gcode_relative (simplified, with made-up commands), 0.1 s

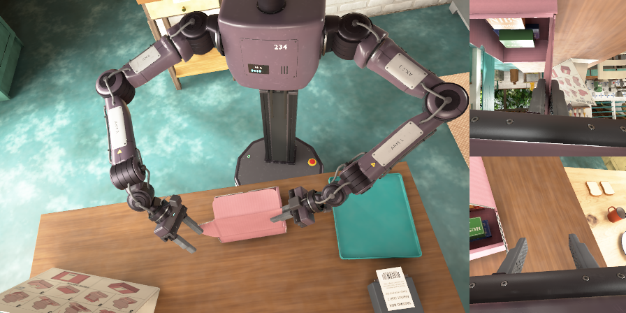R 636 -170 216, 32 67 -67, 91 -2 42, 60. L 520 52 160, 28 -82 -50, 96 26 11, 7. Base. Camera 854 113 1207, -45 -19 -88, -16 98 -12

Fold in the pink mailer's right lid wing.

T1 G91 G1 X-3.9 Y0.8 Z-8.9 A0.4 B0.3 C0.6 S60.0
T2 G91 G1 X0.0 Y0.0 Z0.0 A0.0 B0.0 C0.0 S0.0
